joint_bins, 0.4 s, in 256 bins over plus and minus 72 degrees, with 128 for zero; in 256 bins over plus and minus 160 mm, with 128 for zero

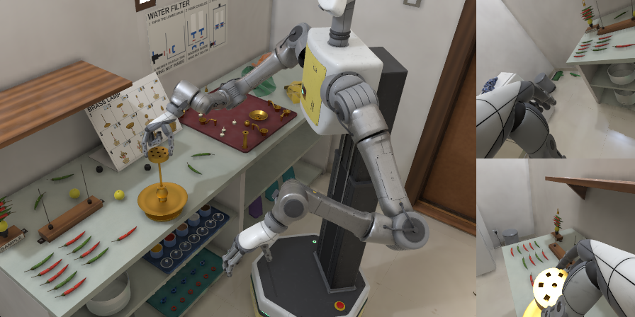R joints 39 22 -42 109 24 -77 77, 658 14 266, 1 51 -86, 100 -6 -3, 43, tips 12 11 134, 17 92 136, 7 49 68, -11 47 60. L joints -18 48 14 135 37 -78 30, 422 501 223, 0 0 -100, -99 -17 0, 104, tips 9 10 133, 25 -112 135, 7 -113 135, -11 -113 131. Torso joints 843. Base. Camera 601 1301 1189, -14 -79 -60, -99 16 2

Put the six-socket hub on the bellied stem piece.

122 127 125 122 124 138 125 67 128 128 128 128 128 128 128 128 128 128 128 128 128 128 128 128 128 128 128 255 128 128 128 128 128 128 128 128 128 128 128 128 128 128 128 128
